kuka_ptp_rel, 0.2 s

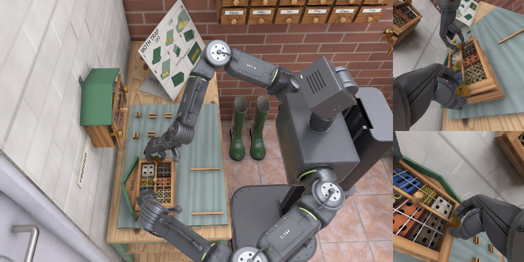R joints 114 17 -124 98 68 -61 97, 581 -45 918, 3 -1 -100, 99 -14 3, 26, tips 12 19 105, 20 58 105, 6 58 106, -9 36 47, -18 35 43. L joints 97 43 -104 82 121 -51 -41, 584 142 918, 1 -2 -100, -35 94 -2, 26, tips 11 -20 105, 20 -58 105, 5 -58 106, -9 -36 47, -18 -36 43. Torso joints 647. Base. Camera 457 539 1953, -3 -56 -83, -100 4 1

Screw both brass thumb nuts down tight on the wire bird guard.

R: PTP_REL {A1 -0.28, A2 4.63, A3 -0.43, A4 -0.26, A5 3.69, A6 13.08, A7 -21.64}
R: GRIP(29.5)
R: SET_ring({ring_x -0.3, ring_y -0.8, ring_z 4.1})
R: SET_little({little_x -0.3, little_y -1.0, little_z 1.1})
L: PTP_REL {A1 8.75, A2 -0.72, A3 -11.09, A4 8.18, A5 -17.95, A6 8.32, A7 36.23}
L: GRIP(28.4)
L: SET_thumb({thumb_x 1.0, thumb_y -0.6, thumb_z 0.0})
L: SET_index({index_x 0.0, index_y 1.1, index_z -0.1})
L: SET_ring({ring_x -0.3, ring_y -0.2, ring_z 2.2})
L: SET_little({little_x -0.3, little_y 1.0, little_z 1.0})
SET_torso({t1 -1.5})
